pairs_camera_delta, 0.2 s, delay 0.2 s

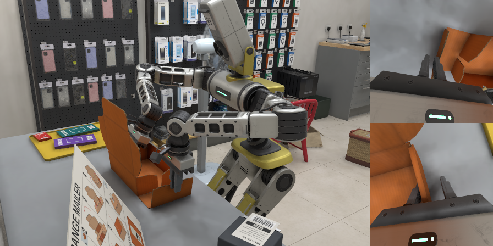R -232 132 1317, -52 85 12, -48 -40 78, 44. L -28 191 1019, -6 90 42, -54 -39 75, 11. Base. Camera 602, 1 -94 -34

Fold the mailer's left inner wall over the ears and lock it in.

R: position x=-5 y=+12 z=+7 rotation rx=+0.1 ry=-0.3 rz=+1.2 | L: position x=-5 y=+37 z=+19 rotation rx=+17.4 ry=-4.1 rz=+10.5 grip=+1 | base forward=+0 left=+0 turn_left=+0.0
